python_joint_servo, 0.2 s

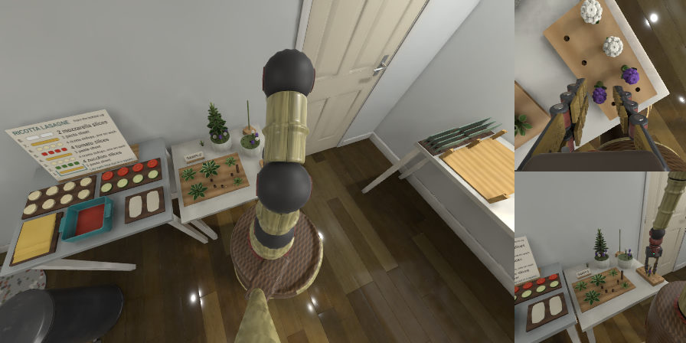R joints 61 9 43 109 0 20 10, 233 -359 89, 0 0 -100, -95 -33 0, 36. Torso joints 243. Base. Camera 11 129 959, 27 -43 -86, -84 -54 0
arm.servo_j([1.058, 0.149, 0.742, 1.910, 0.005, 0.341, 0.175])
arm.gripper.move(0.036)
torso.move(0.243)
base.move(0.000, 0.000, 0.000)

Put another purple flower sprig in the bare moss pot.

arm.servo_j([1.057, 0.146, 0.746, 1.914, 0.004, 0.331, 0.177])
arm.gripper.move(0.028)
